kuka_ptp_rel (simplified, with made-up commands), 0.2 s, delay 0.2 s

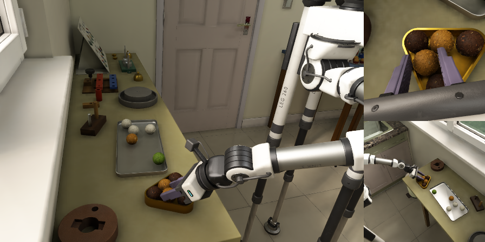R joints -61 95 112 116 73 23 29, 728 -106 848, 29 -67 -68, -92 -39 -1, 39. Torso joints 638. Camera 1079 306 1352, -59 -65 -48, -76 65 6

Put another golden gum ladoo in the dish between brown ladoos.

GRIP(44.2)
